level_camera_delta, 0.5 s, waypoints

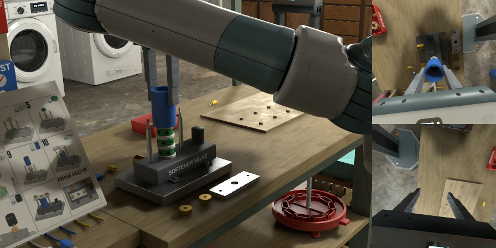R 289 298 1411, 0 100 0, -73 0 68, 90. L -66 325 1140, 0 100 0, 73 0 -68, 55. Base. Camera 538, -1 32 95, 100 4 0

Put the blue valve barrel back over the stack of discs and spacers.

L500534500500500500490 B500500500
